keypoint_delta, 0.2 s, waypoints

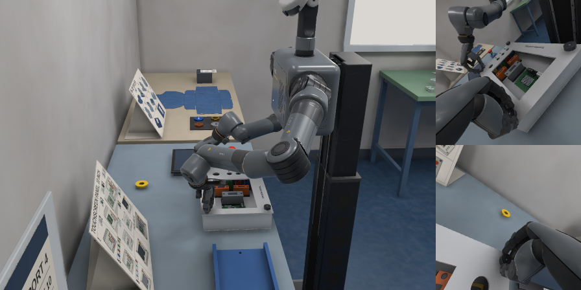R -53 834 1655, -1 100 0, -98 -1 18, 17, tips 14 29 123, 25 62 125, 6 61 124, -13 41 58. L -32 835 1345, 0 100 -1, -18 -1 -98, 15, tips 20 -31 123, 25 -64 125, 6 -62 124, -13 -41 58. Base. Camera 928, 0 41 91, 100 -1 0

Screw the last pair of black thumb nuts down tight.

R499501500481499494520499507t503506499i500495499m500498499r500500500 L499499503495501519510500483t498494499i500504499m500503499r500500500 B500500500
